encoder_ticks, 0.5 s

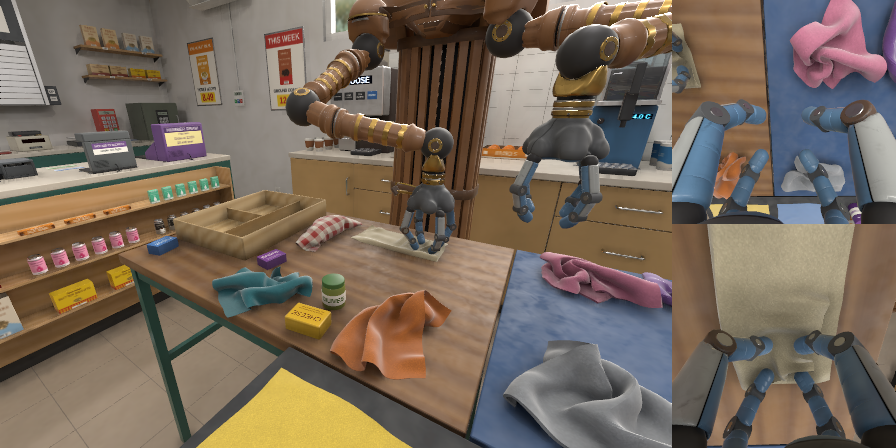R joints 6 66 -107 101 62 -79 -31, 444 163 19, 0 0 -100, -68 73 0, 48, tips 0 -34 179, 32 -1 179, 0 34 179, -33 0 179. L joints 78 87 -105 120 80 -79 -2, 540 426 189, 0 0 -100, -71 71 0, 70, tips 0 45 179, 45 0 179, 0 -45 179, -44 0 179. Torso joints 436. Base. Camera 1256 401 391, -77 -53 -36, -56 83 -2
2111,2795,831,3195,2756,1144,1690,48,0,-34,179,32,-1,179,0,34,179,-33,0,179,2935,3040,858,3410,2958,1153,2025,70,0,45,179,45,0,179,0,-45,179,-44,0,179,436,0,0,2048

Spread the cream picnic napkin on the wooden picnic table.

2110,2793,830,3192,2755,1147,1689,53,0,-38,178,35,0,177,0,29,176,-35,0,177,2935,3040,859,3410,2958,1153,2024,69,0,45,179,44,0,179,0,-44,179,-44,0,179,435,0,0,2048
